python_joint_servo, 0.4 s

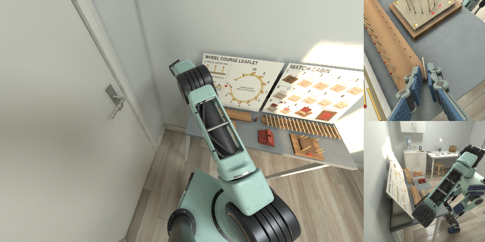R joints -53 68 -15 55 -11 89 -37, 470 296 40, -7 -63 -77, -99 12 -1, 12. Torso joints 327. Camera -18 168 649, 48 26 -84, 47 -88 0
arm.servo_j([-0.919, 1.179, -0.262, 0.964, -0.186, 1.554, -0.646])
arm.gripper.move(0.012)
torso.move(0.327)

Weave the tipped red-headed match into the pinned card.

arm.servo_j([-0.938, 1.157, -0.295, 0.982, -0.163, 1.559, -0.661])
